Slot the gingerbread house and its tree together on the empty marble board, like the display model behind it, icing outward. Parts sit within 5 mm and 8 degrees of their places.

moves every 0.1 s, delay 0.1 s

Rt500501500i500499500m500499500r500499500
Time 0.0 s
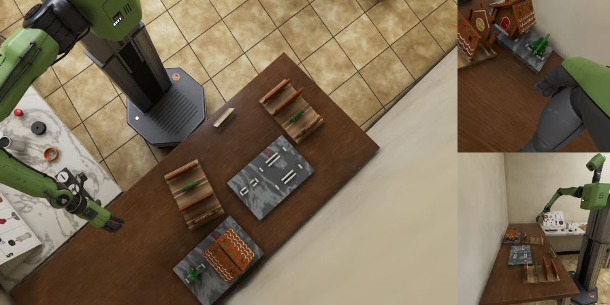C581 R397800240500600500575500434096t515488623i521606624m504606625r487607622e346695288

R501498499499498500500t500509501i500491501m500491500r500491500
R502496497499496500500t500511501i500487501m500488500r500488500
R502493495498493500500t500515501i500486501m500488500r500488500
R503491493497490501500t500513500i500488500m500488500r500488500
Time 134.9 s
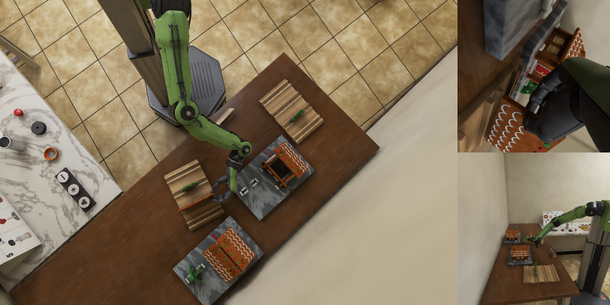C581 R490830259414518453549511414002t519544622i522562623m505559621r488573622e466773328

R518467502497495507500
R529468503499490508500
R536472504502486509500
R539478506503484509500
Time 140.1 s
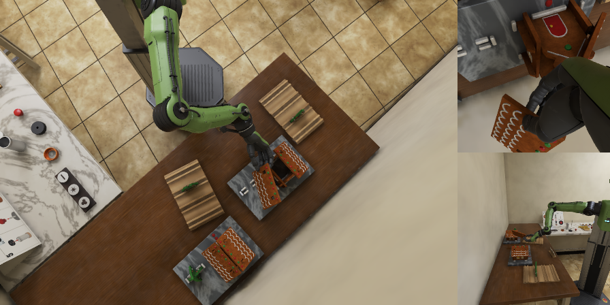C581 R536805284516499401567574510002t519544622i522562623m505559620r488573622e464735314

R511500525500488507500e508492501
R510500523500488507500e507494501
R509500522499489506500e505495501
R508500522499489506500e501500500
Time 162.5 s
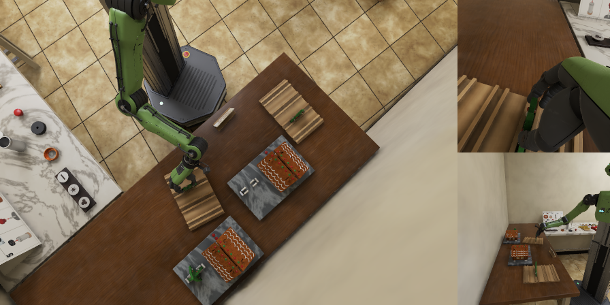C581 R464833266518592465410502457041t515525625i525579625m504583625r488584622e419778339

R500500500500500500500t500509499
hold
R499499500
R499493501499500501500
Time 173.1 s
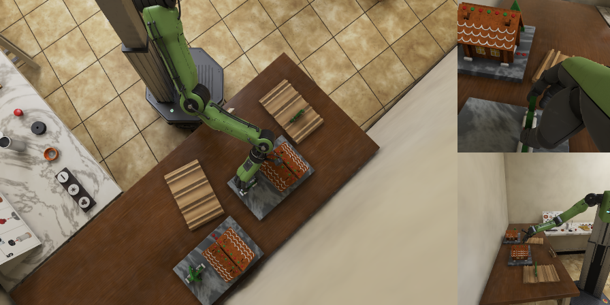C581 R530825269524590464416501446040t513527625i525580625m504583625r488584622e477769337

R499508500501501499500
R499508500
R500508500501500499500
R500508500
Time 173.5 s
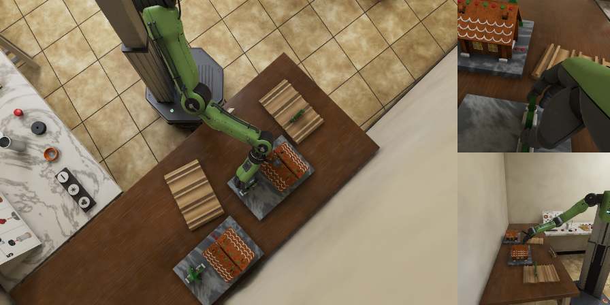C581 R529829268525590465415503447040t513527625i525580625m504583625r488584622e478769338

R500505500500500499500
hold
hold
Rt500494500i500505500
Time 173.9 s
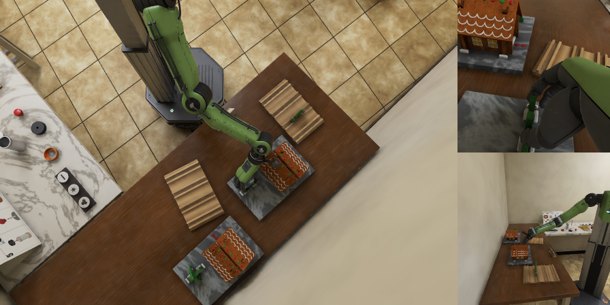C581 R529831268526590465415504447039t513527625i526580625m504583625r488584622e478770338

Rt500492500
Rt500491500i500505500
Rt499491500i500505500
Rt499492500i501505500
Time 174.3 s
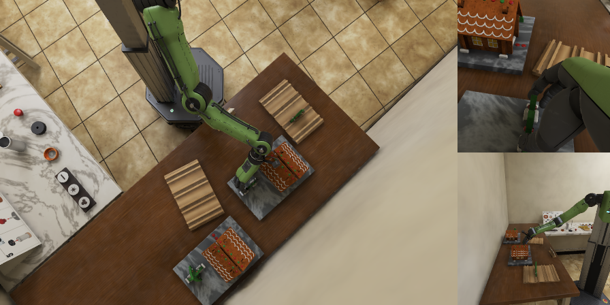C581 R529831268526590465415504447051t513518625i526586625m504583625r488584622e478770338

Rt499494500
Rt499497499i500502500
Rt500501499i498501500
Rt500502499
Rt501502500i498500501
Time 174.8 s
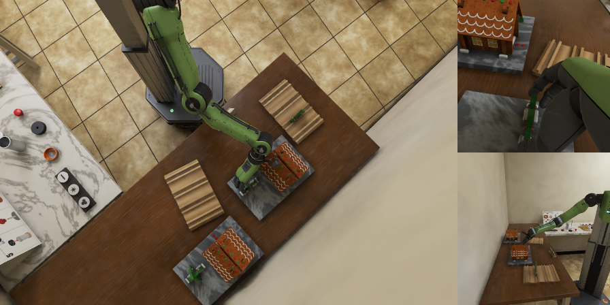C581 R529831268526590465415504447057t512515624i524590625m504583625r488584622e478770338

Rt500502500i498500501
Ri498500500
R500499501t500501500i498501500
R499493504499500501500i498501500
R497485508498501502500
R495477510497502503500
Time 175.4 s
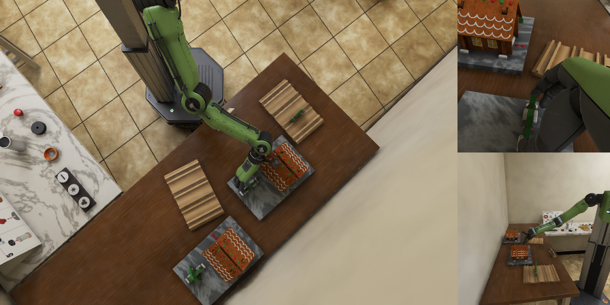C581 R529829269525590464415503447056t512516624i522591626m504583625r488584622e476770338

R493473513496502503500
R492471519494503503500
R491473525494504501500
R493484527494505497500
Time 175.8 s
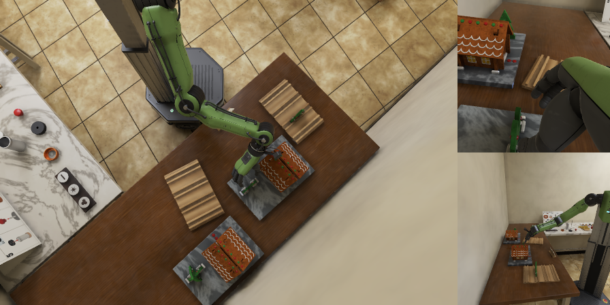C581 R526818276520588457413496451056t512516624i521591626m504583625r488584622e469770335

R495497526495505493500
R496502523496504493500
R497499517497503495500
R498498510498502497500
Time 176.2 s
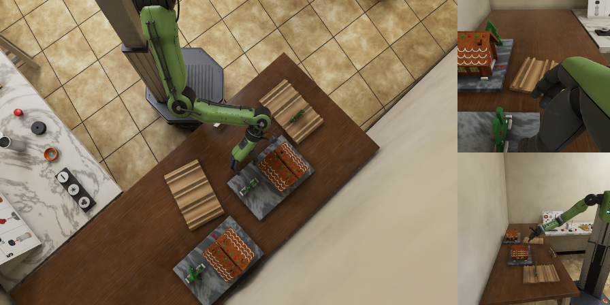C581 R524815286525583449410500456056t512516624i521591626m504583625r488584622e463772336

hold
hold
hold
hold
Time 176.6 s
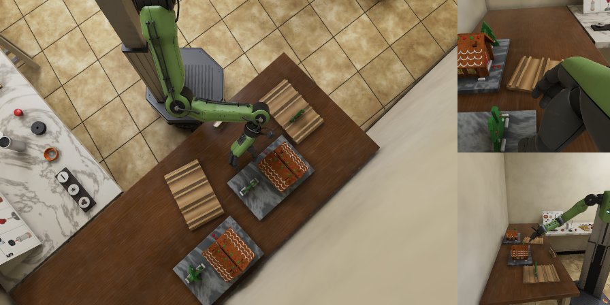C581 R523815287525582448410501457056t512516624i521591626m504583625r488584622e463773336

R500499500
R500494500e501495500
R501486500e501487500
R501480500e501481500
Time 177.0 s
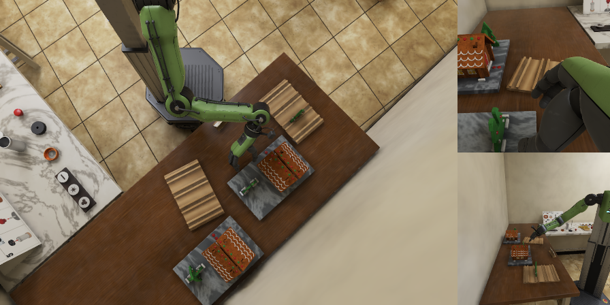C581 R524812287525582448410501457056t512516624i521591626m504583625r488584622e463770336

R500480501e500479500
R499485501e500483501
R499493500e500491501
hold
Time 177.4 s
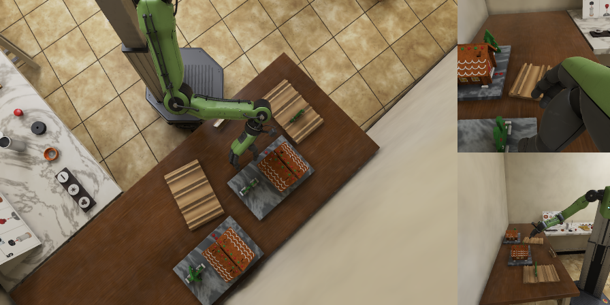C581 R523806287525582448410501457056t512516624i521591626m504583625r488584622e463764336

hold
hold
hold
B500500502
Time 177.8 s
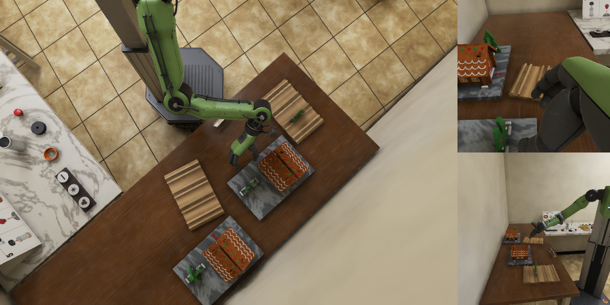C581 R523806287525582448410501457056t512516624i521591626m504583625r488584622e463764336

B500500510
B500500524
R501500501 B500500540
R502500502500500500500 B500500554
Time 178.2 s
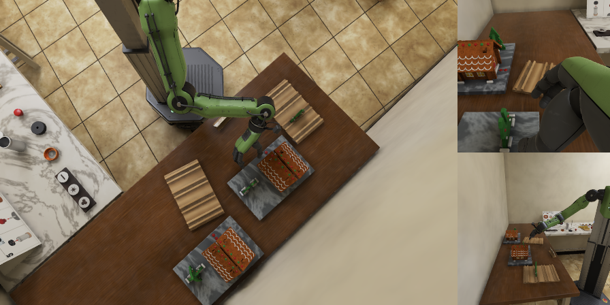C581 R533806293529582450412501452056t512516624i521591626m504583625r488584622e469764338

B500500565
R501499502 B500500572
B500500574
B500500572
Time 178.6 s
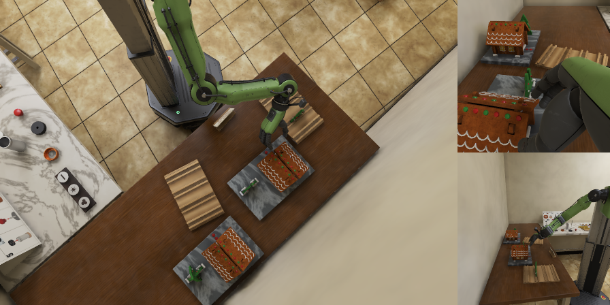C581 R557806313537582456422501437056t512516624i521591626m504583625r488584622e484764345

B500500566
B500500557
B500500544
R500500499 B500500529
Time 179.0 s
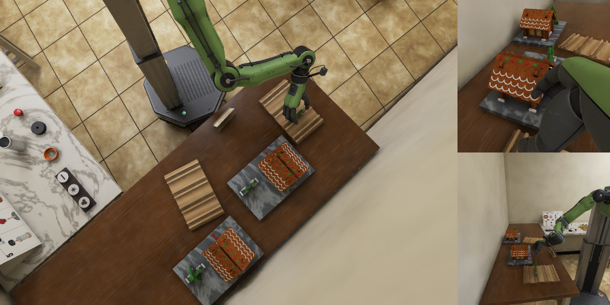C581 R579806338544582463435501424056t512516624i521591626m504583625r488584622e502764356

B500500513
R499500498
hold
hold
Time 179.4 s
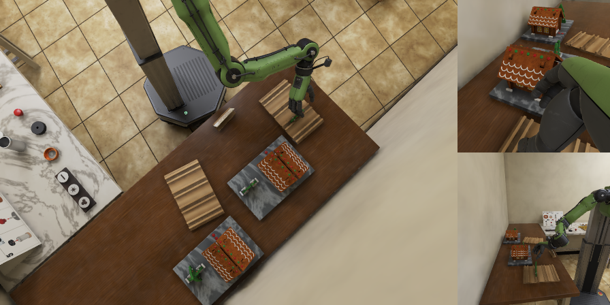C581 R582806342546582465438501422056t512516624i521591626m504583625r488584622e506764360

hold
hold
R496500504500502498500t503494500i500493500
R492500508500503496500
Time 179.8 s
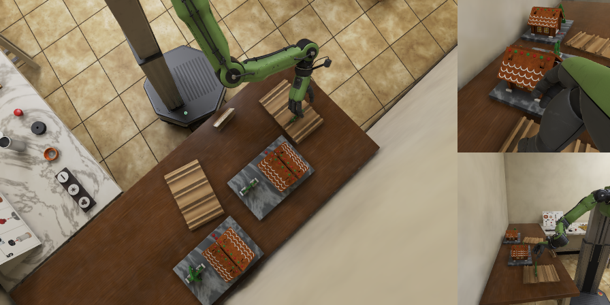C581 R582806343546581464437502422056t513515624i521589626m504583625r488584622e506764360

R487497515500502493500t502495500i500494500
R485494520500501492500
R487499516501505493500
R491508509503510497500
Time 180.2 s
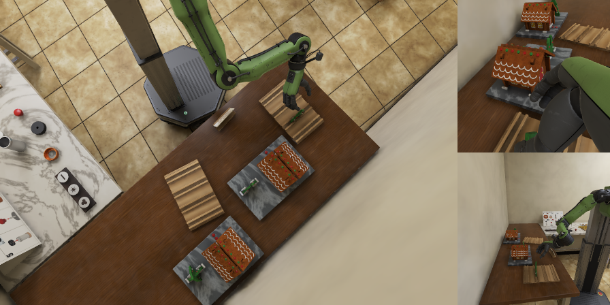C581 R576805349553577463434509425058t515511624i521584626m504583625r488584622e501766359

R498516503504511502500
R502520500504510507500
R503518498504507509500
R503515499504505508500
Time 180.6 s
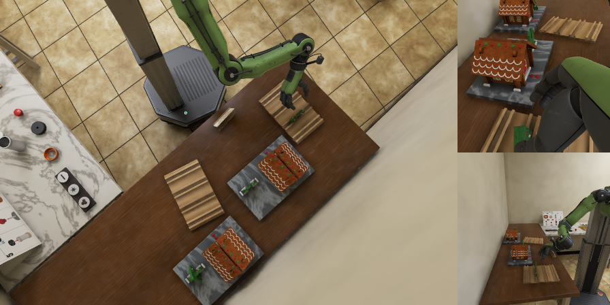C581 R576812349541582460424507436058t515511624i521584626m504583625r488584622e506769366

R502510499503504507500
R501507499502503505500
R501503499501501503500
hold
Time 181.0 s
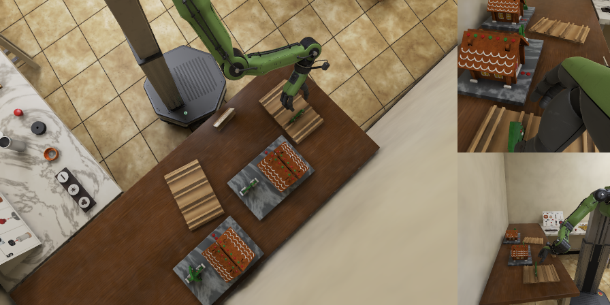C581 R576816349533586462421503439058t515511624i521584626m504583625r488584622e510769369

hold
hold
hold
R501502499501501502500
R502506498502502504500
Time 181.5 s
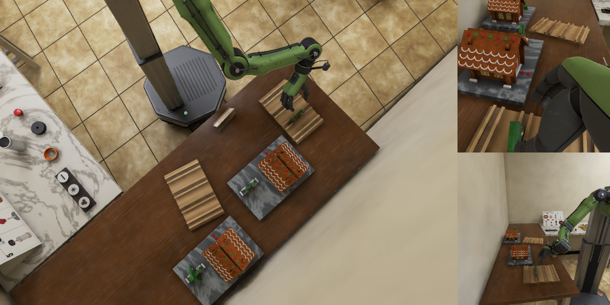C581 R576816349532587462420503439058t515511624i521584626m504583625r488584622e510769370

R504514496504502505500
R506521494505502506500
R506524493505501505500
R505523493505500503500
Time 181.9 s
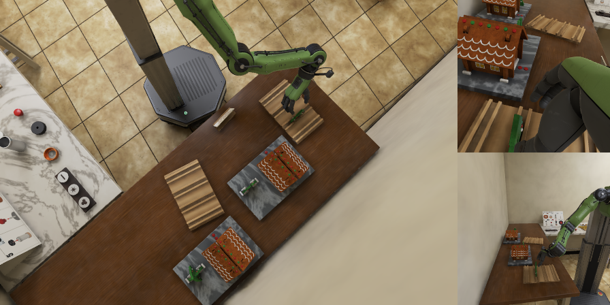C581 R578822347524591466419500442058t515511624i521584626m504583625r488584622e514768373

R504520493504500502500
R504516495504500502500
R504512496503500502500
R502509498503500501500
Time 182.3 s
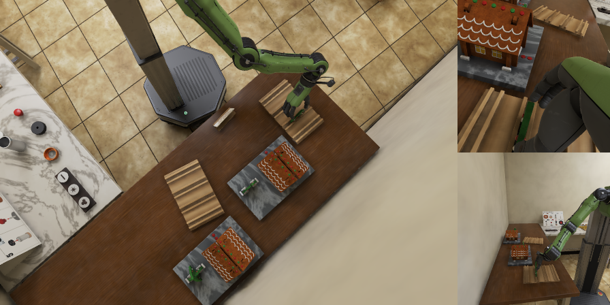C581 R580831344521594472419501442058t515511624i521584626m504583625r488584622e520766378

R501505499
hold
hold
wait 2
R500499499
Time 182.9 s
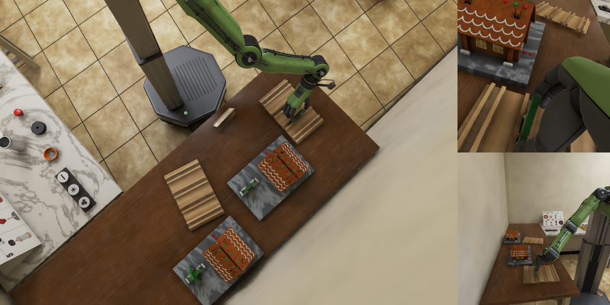C581 R580832344521594473419501442058t515511624i521584626m504583625r488584622e521765379

hold
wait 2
Rt501509500i501496500
Rt500508500i502498501
Rt500509500i502495500
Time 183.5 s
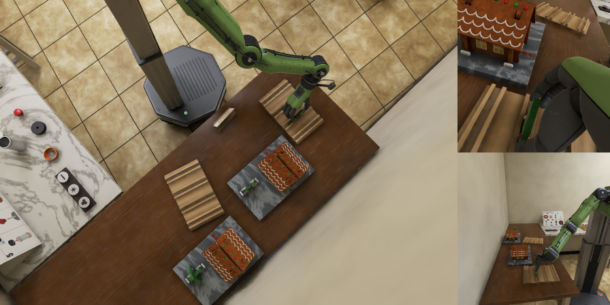C581 R580832344521594473419501442053t515514625i522582626m504583625r488584622e521765379

Rt500509500i501495500
Rt501509500i501495500
Rt501509499i500495499
Rt501509499i501495499
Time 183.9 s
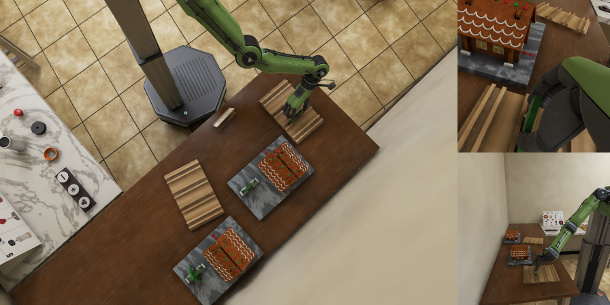C581 R580832344521594473419501442043t515523625i524579626m504583625r488584622e521765379

Rt500509499
Rt499509499i500495500
Rt499509499
Rt500509499
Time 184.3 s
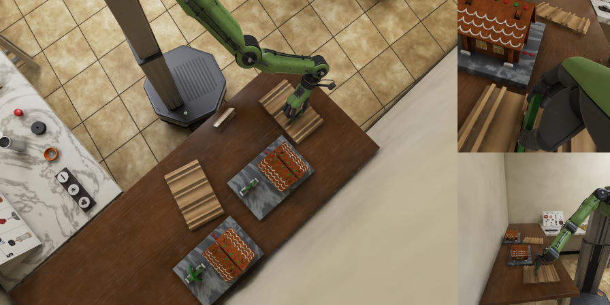C581 R580832344521594473419501442041t515526625i525579626m504583625r488584622e521765379

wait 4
R499500500
hold
hold
R499493500499500501500
R500485501
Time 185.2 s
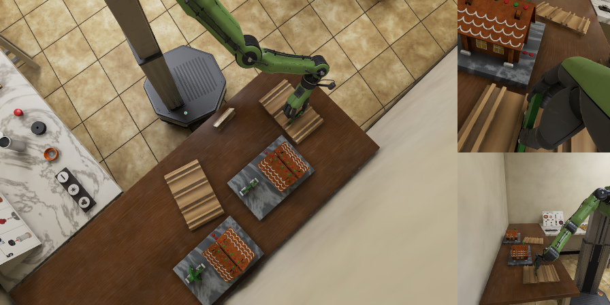C581 R580832344521594473419501442040t514527625i525580626m504583625r488584622e521765379

R502477501498500501500
R502474501498499501500
R501476501498494502500
R499481500498489503500
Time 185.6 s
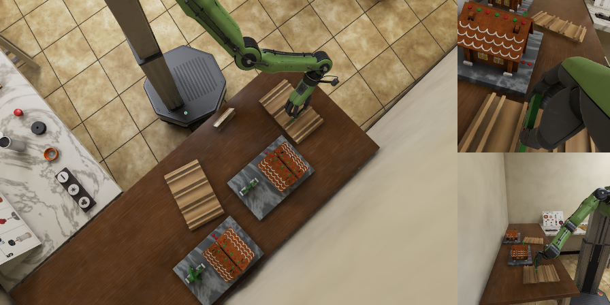C581 R581823344519594471419498441040t513527625i525580626m504583625r488584622e520765375

R495488499499485505500
R493494499499484506500
R491498500499483507500
R490500501499483507500
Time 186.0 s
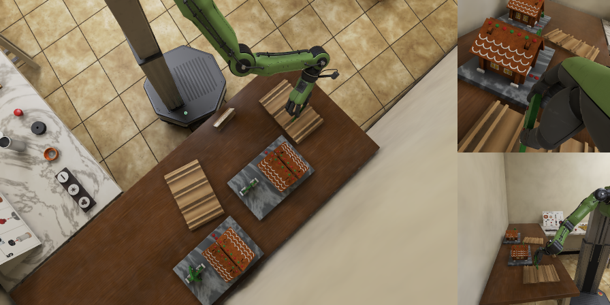C581 R579818344519594473432493427040t513527625i525580626m504583625r488584622e515766371

R489501501499483507500
R489501501499484507500
R488502501499484507500
R488502501499484508500
